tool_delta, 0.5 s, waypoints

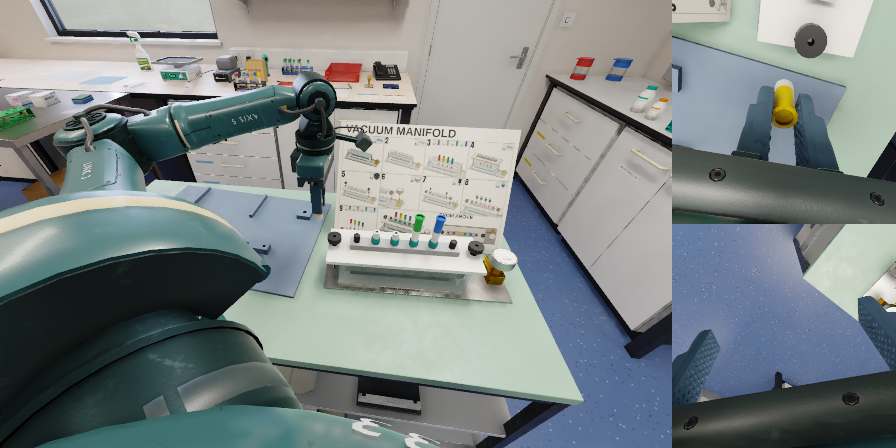R 356 70 71, 0 100 0, -68 0 74, 110. L -35 335 462, 0 100 0, -16 0 -99, 17. Base. Head 47 40. Camera 512, 0 64 77, 100 0 0

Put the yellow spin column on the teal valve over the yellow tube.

R500500500 L618507479500500495483 B500500500 E499500
